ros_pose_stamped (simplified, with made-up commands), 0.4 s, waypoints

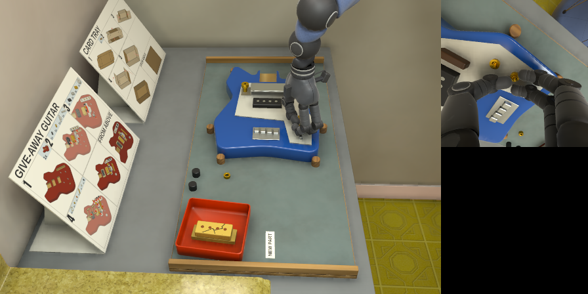R 681 -249 61, -1 0 -100, -71 71 1, 4, tips 0 -16 159, 15 15 161, -15 4 158. Base. Camera 490 762 911, 29 -68 -67, -93 -35 -5
pose: {position: {x: 0.6806, y: -0.2492, z: 0.0606}, orientation: {x: 0.382, y: -0.924, z: -0.003, w: 0.005}}
gripper: {position: 0.0036}
thumb: {thumb_x: 0.0000, thumb_y: -0.0163, thumb_z: 0.1588}
index: {index_x: 0.0152, index_y: 0.0155, index_z: 0.1606}
middle: {middle_x: -0.0152, middle_y: 0.0040, middle_z: 0.1579}
base: {forward: 0.0000, left: 0.0000, turn_left: 0.000}

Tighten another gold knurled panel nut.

pose: {position: {x: 0.6806, y: -0.2492, z: 0.0606}, orientation: {x: 0.337, y: -0.941, z: -0.001, w: 0.006}}
gripper: {position: 0.0101}
thumb: {thumb_x: 0.0000, thumb_y: -0.0203, thumb_z: 0.1588}
index: {index_x: 0.0152, index_y: 0.0197, index_z: 0.1605}
middle: {middle_x: -0.0152, middle_y: 0.0081, middle_z: 0.1579}
base: {forward: 0.0000, left: 0.0007, turn_left: -0.001}
